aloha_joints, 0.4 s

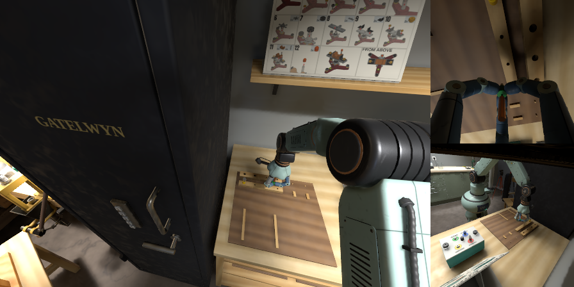R joints -5 38 90 -1 46 50, 544 51 936, 0 0 -100, 71 -70 0, 9, tips 0 -13 132, 11 6 132, -11 6 132. Torso joints 305. Base. Camera 53 227 1567, 74 15 -65, 20 -98 0
[-0.092, 0.659, 1.579, -0.013, 0.802, 0.880, 0.07, 0.000, -0.013, 0.132, 0.011, 0.006, 0.132, -0.011, 0.006, 0.132, 0.305, 0.000, 0.000, 0.000]

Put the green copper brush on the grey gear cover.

[0.078, 0.577, 1.669, 0.013, 0.797, 0.739, 0.00, 0.000, -0.007, 0.127, 0.001, 0.000, 0.125, -0.001, 0.000, 0.124, 0.305, 0.000, 0.000, 0.000]
